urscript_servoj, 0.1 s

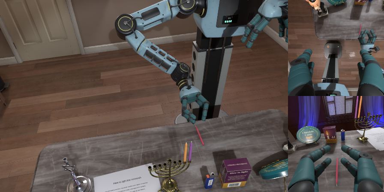R joints 37 83 -82 130 -40 -49 -149, 487 -288 957, 96 7 -27, 4 -99 -11, 25, tips 19 -20 131, 19 20 131, -19 20 131, -19 -20 131. L joints 128 -2 -100 65 -51 97 -24, 432 -67 1223, 0 0 -100, 0 -100 0, 112, tips 19 66 131, 19 -66 131, -19 -66 131, -19 66 131. Torso joints 735. Camera 1060 -533 1609, -75 6 -66, 14 99 -7
servoj([0.6372, 1.4496, -1.4233, 2.2708, -0.6980, -0.8619, -2.6075]) # right
rq_move(199) # right
set_thumb([0.019, -0.020, 0.131]) # right
set_index([0.019, 0.020, 0.131]) # right
set_middle([-0.019, 0.020, 0.131]) # right
set_ring([-0.019, -0.020, 0.131]) # right
servoj([2.2372, -0.0328, -1.7391, 1.1319, -0.8913, 1.6965, -0.4200]) # left
rq_move(0) # left
set_thumb([0.019, 0.066, 0.131]) # left
set_index([0.019, -0.066, 0.131]) # left
set_middle([-0.019, -0.066, 0.131]) # left
set_ring([-0.019, 0.066, 0.131]) # left
set_torso([0.735])

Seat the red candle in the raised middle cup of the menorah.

servoj([0.6219, 1.2963, -1.5420, 2.1650, -0.8126, -1.0373, -2.6564]) # right
servoj([2.2370, -0.0318, -1.7393, 1.1348, -0.8913, 1.6950, -0.4186]) # left
